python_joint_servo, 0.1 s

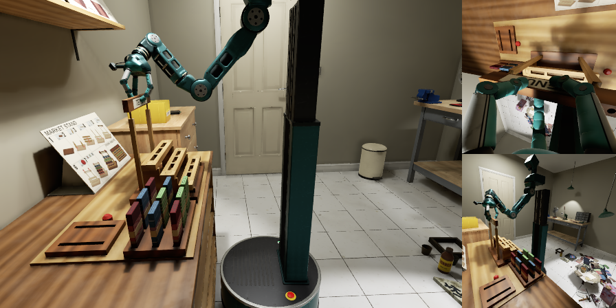R joints -3 35 107 53 -102 155, 522 162 369, -1 34 -94, -45 -84 -30, 33, tips 0 -29 150, 25 15 154, -13 8 152. Torso joints 807. Base. Camera 132 1127 472, 5 -95 -32, -100 -4 -3
arm.servo_j([-0.060, 0.604, 1.872, 0.926, -1.783, 2.704])
arm.gripper.move(0.033)
arm.move_thumb(0.000, -0.029, 0.150)
arm.move_index(0.025, 0.015, 0.154)
arm.move_middle(-0.013, 0.008, 0.152)
torso.move(0.807)
base.move(0.000, 0.000, 0.000)

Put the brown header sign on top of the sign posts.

arm.servo_j([-0.058, 0.573, 1.858, 0.921, -1.757, 2.666])
arm.gripper.move(0.018)
arm.move_thumb(0.000, -0.026, 0.149)
arm.move_index(0.022, 0.013, 0.153)
arm.move_middle(-0.001, 0.001, 0.145)
